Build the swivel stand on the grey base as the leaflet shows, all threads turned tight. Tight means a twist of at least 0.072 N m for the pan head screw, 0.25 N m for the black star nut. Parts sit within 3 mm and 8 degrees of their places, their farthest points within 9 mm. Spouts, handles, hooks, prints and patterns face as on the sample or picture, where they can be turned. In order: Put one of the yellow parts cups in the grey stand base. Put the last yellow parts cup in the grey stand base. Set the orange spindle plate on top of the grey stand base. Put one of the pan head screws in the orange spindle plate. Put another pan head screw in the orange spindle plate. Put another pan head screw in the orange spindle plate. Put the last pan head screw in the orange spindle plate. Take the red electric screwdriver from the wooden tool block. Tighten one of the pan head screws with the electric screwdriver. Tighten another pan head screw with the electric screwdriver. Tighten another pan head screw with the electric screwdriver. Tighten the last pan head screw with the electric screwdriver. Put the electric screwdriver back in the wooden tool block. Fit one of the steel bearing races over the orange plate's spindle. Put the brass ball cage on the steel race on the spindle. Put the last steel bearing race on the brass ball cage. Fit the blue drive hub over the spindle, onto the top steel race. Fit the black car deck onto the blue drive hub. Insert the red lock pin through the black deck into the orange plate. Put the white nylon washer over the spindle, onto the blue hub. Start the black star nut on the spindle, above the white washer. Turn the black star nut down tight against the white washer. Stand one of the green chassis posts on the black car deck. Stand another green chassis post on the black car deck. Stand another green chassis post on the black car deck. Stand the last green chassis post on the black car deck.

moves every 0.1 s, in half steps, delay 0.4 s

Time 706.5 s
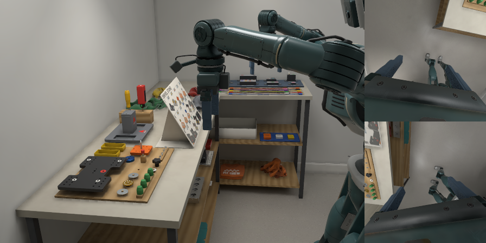C519 R583575615500600500597500523110e643549650 L519574462500600500520500598110e575533416

B503462548
B503461549
B503461549
B503460549
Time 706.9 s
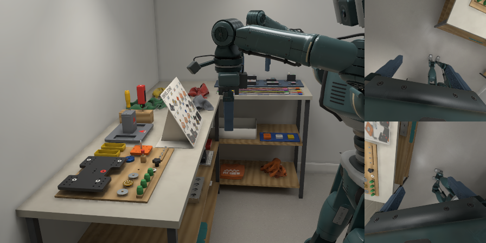C519 R572575620500600500593500536110e627549663 L530574460500600500506500600110e591533421

B502460550
B502459551
B503459551
B503459551
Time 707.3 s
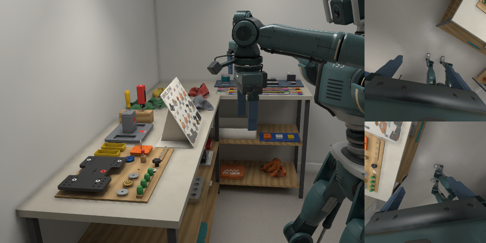C519 R560575624500600500587500550110e608549675 L541574459500600500491500600110e608533430

B503460550
B503460550
B503460550
B503460549
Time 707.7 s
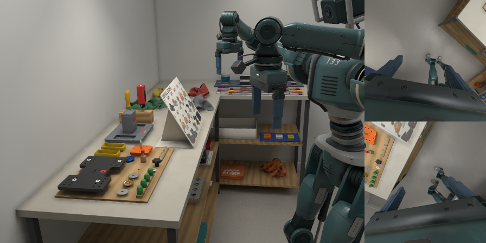C519 R546575627500600500578500562110e586549684 L554574461500600500476500597110e623533442

B503461549
B503462548
B503463547
B502463546
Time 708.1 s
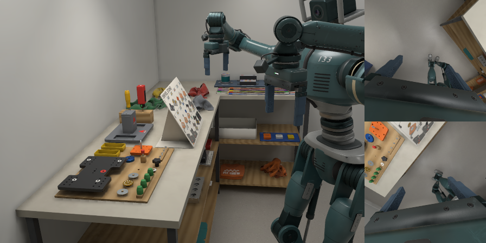C519 R533575627500600500568500574110e564549689 L565574464500600500461500592110e637533456

B502464545
B502465543
B502466542
B502467541
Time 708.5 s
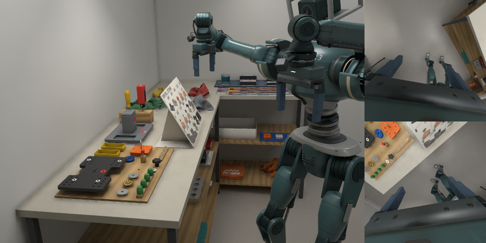C519 R520575625500600500556500583110e541549691 L576574468500600500448500586110e648533471

B502468540
B502470537
B502471536
B502473534
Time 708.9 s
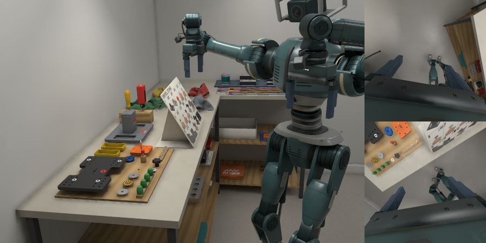C519 R509575622500600500545500589110e521549690 L584574474500600500438500578110e656533486

B501475532
B501476530
B501477528
B501479525
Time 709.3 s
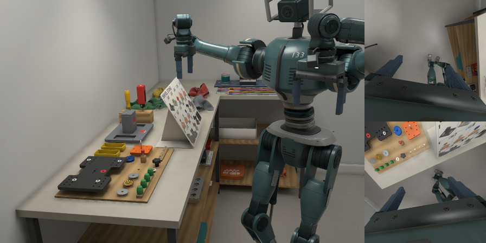C519 R500575618500600500535500594110e503549687 L591574479500600500429500571110e661533500

B501481523
B501483521
B501485519
B501487516
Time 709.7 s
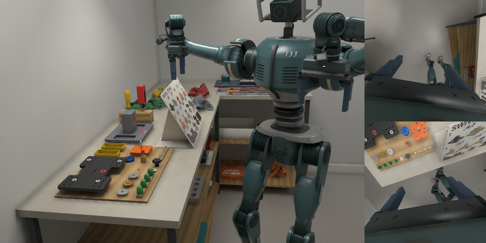C519 R493575614500600500526500596110e490549683 L596574484500600500423500564110e664533512

B500489514
B500491512
B500493509
B500495506
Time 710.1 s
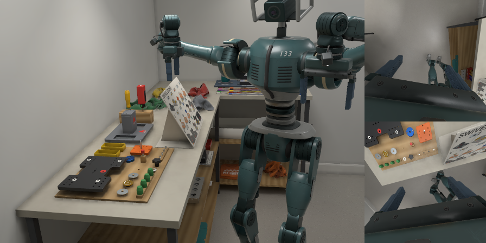C519 R488575611500600500520500598110e480549680 L599574488500600500419500559110e665533520

B500497503
hold
hold
R485516505500500500460
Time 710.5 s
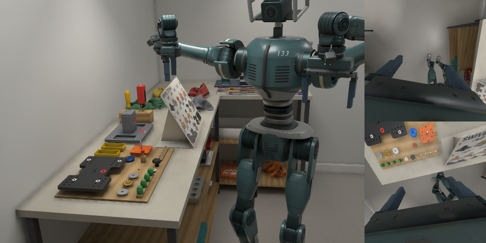C519 R486575609500600500517500599110e475549678 L601574490500600500418500557110e666533525

R468534510500500500460
R451552518500500500460
R440562521500500500460
R434568523500500500460
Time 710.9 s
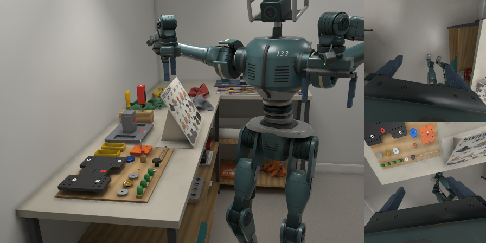C519 R485575609500600500517500599110e475549677 L601574490500600500417500556110e666533525

R434570523500498500460
R432572524500498500460
R432572524500500500464
R432570524
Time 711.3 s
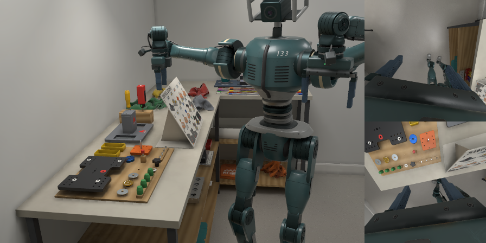C519 R474587613500600500517500599075e475555683 L601574490500600500417500556110e666533525

R434570523
R434570523
R432570524
R432572524
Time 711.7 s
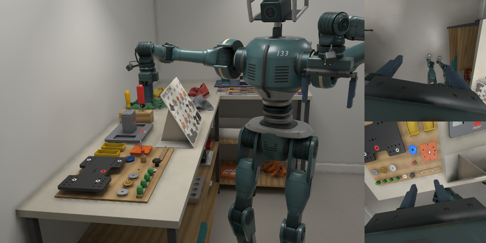C519 R459603619500600500516500599039e477560689 L601574490500600500417500556110e666533525

R433570521
R433570521501498502500
R431570522
R431572522e488502468
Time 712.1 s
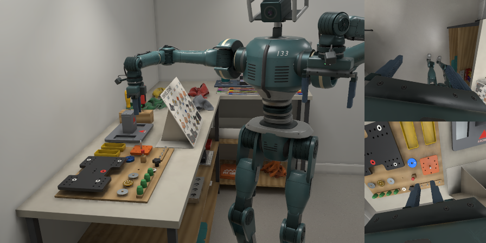C519 R446616623500600500516500599026e478563691 L601574490500600500417500556110e666533525

R434572523e485502461 Le500494500
R435570520
R437566520
R448558514
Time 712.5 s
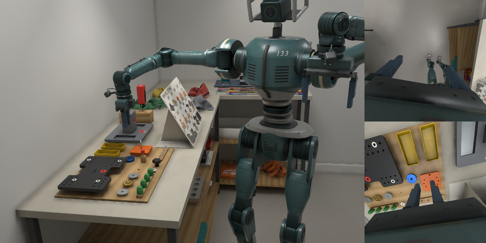C519 R430634629500600500516500599026e476565687 L601574490500600500417500556110e666533525

R463548510
R480536504498498501500
R494524500
R500512500500500500500
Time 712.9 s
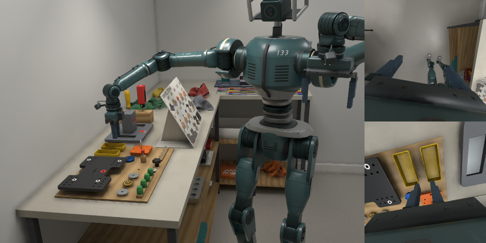C519 R417647634500600500516500599026e473567677 L601574490500600500417500556110e666532525

R502504499
hold
hold
hold
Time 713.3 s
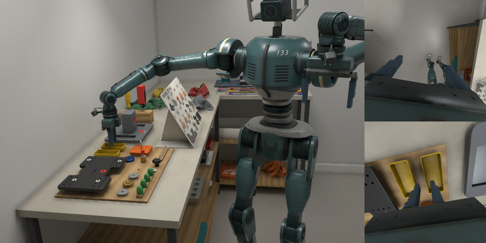C519 R412655635500600500515500599026e472571671 L601574490500600500417500556110e666532525

R489500504500502500490
R481502506500504500500
R487520504
R494536502
R500534500
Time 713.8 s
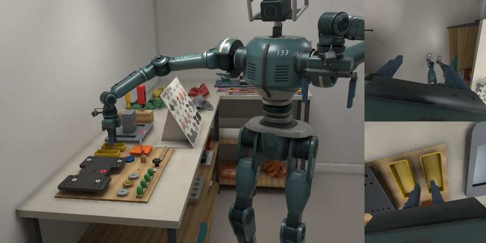C519 R412656635500600500515500599026e472571671 L601574490500600500417500556110e666532525

R499522498
R500510500
hold
hold
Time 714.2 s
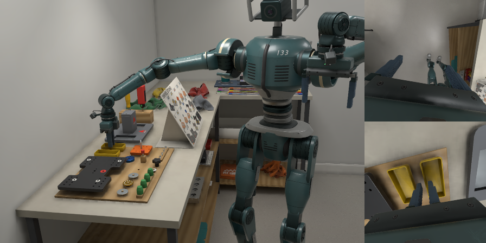C519 R410660636500600500517500599016e471575666 L601574490500600500417500556110e666532525

R500500500500500500484
hold
hold
hold
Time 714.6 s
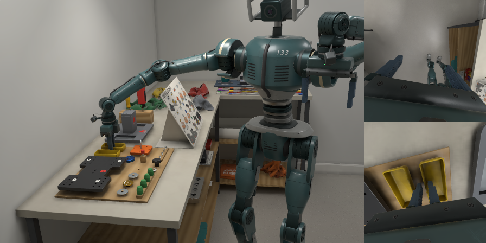C519 R410663636500600500517500599016e472577665 L601574490500600500417500556110e666532525

hold
hold
R500488500
R500472500
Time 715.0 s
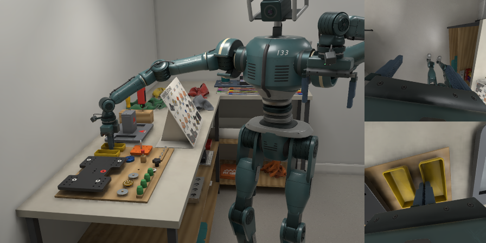C519 R410663636500600500517500599003e472577665 L601574490500600500417500556110e666532525

R499448504
R501430510e501456535
R506420532e505456555
R512420553
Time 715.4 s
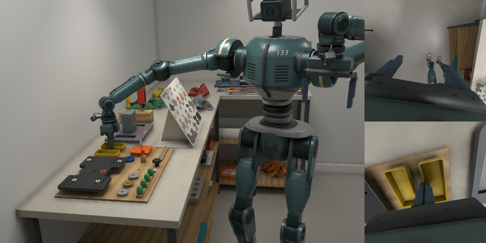C519 R410661636500600500517500599002e472576666 L601574490500600500417500556110e666532525

R515424567
R517426572
R517428574
R518436576
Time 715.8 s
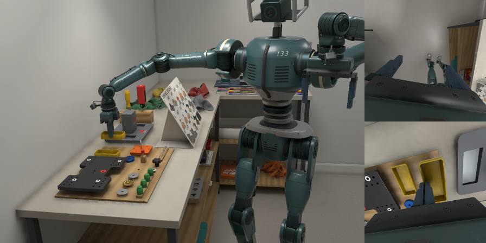C519 R411646641499600500517500599002e472568674 L601574490500600501417500556110e666532526

R519464580
R519498580
R511540553
R505570522
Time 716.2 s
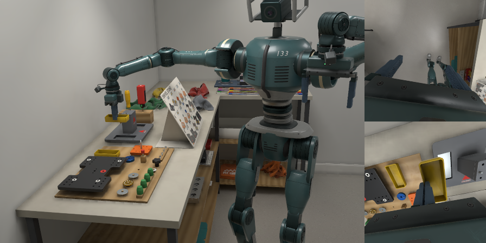C519 R414630656499600500517500599002e478565692 L601574490500600501417500556110e666532526

R501586504
R499586498
R499576498
R500564500
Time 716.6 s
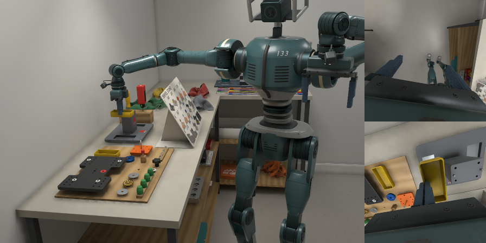C519 R418633670500600500517500599002e485566702 L601574491500600500417500556110e666532525

R500548500
R500530500
R500512500
hold
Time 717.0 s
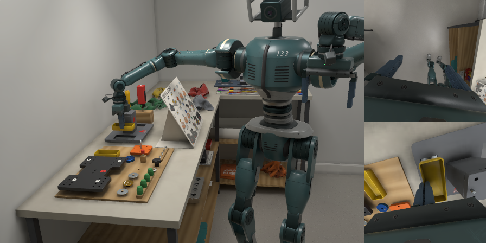C519 R418649670500600500517500599002e482567698 L601574490500600500417500556110e666532526

hold
hold
hold
R500508500514500504500
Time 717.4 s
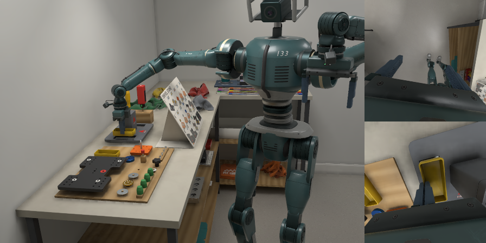C519 R418656670500600500517500599002e480568695 L601574490500600500417500556110e666532526

R500514500525500507500
R499516498521498506500
R500516500
R503510497
R506504494
R505504494491500497500
